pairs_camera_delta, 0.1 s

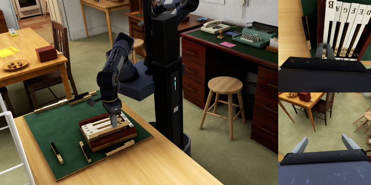R 35 -540 2217, -62 35 70, 48 -53 70, 110. L -113 141 1315, 9 87 48, -44 -40 81, 11. Base. Camera 844, -9 -87 -48

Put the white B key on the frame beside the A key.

R: position x=+0 y=+0 z=+0 rotation rx=-0.1 ry=+0.0 rz=+0.0 | L: position x=+1 y=+4 z=+2 rotation rx=+0.0 ry=-0.5 rz=-0.2 grip=-11 | base forward=+0 left=+0 turn_left=+0.0
